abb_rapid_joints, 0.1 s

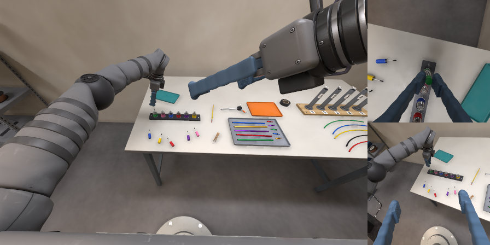R joints 100 41 -43 142 -124 117 37, 351 -74 467, 56 46 -69, 51 -85 -16, 124. L joints 89 7 -101 36 -131 111 85, 709 194 125, -1 27 -96, 100 3 0, 13. Camera 99 2 625, 67 1 -74, 2 -100 0
T_ROB_R: MoveAbsJ [100.0,41.5,-43.1,142.5,-123.9,117.2,37.2], vmax, fine, tool0;
T_ROB_R: g_MoveTo 124.0;
T_ROB_L: MoveAbsJ [88.9,7.3,-100.8,36.3,-131.3,110.9,85.2], vmax, fine, tool0;
T_ROB_L: g_MoveTo 13.3;

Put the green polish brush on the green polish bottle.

T_ROB_L: MoveAbsJ [88.3,7.4,-99.6,36.2,-132.7,111.2,84.9], vmax, fine, tool0;
T_ROB_L: g_MoveTo 0.3;
